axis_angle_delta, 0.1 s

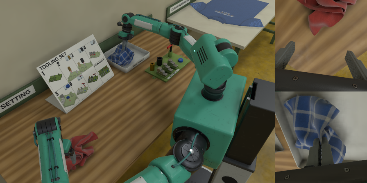R 734 -543 92, 6 25 -96, -25 -93 -26, 3. L 539 368 145, 1 0 -100, -95 -32 -1, 100. Base. Camera 27 687 1023, 32 -65 -69, -90 -44 -1

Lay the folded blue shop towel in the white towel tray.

right position: -0.8 -3.2 -2.9; rotation: -0.70 -0.63 -0.34 0.1; gripper: 0.0
left position: 0.0 0.0 0.0
base: 0.0 0.0 0.0
